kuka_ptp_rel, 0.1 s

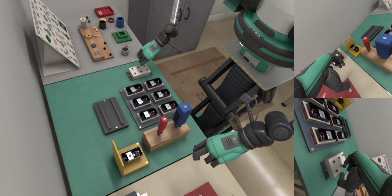R joints 54 86 -104 125 -11 -41 65, 360 -339 834, 20 -36 -91, 90 44 2, 8, tips 17 30 106, 18 62 107, 6 44 74, -10 40 66, -21 39 59. L joints 109 82 -122 128 58 -46 45, 439 247 998, -1 -3 -100, -97 26 0, 54, tips 15 -12 124, 23 -81 125, 6 -81 126, -10 -40 66, -21 -40 59. Torso joints 347. Base. Camera 775 337 1584, -35 -49 -80, -89 45 11

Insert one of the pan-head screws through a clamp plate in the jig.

R: PTP_REL {A1 -0.16, A2 -0.28, A3 -0.05, A4 -0.33, A5 -0.21, A6 0.01, A7 0.01}
R: GRIP(6.5)
L: PTP_REL {A1 0.01, A2 0.06, A3 0.00, A4 0.06, A5 -0.03, A6 -0.02, A7 0.00}
L: GRIP(53.9)
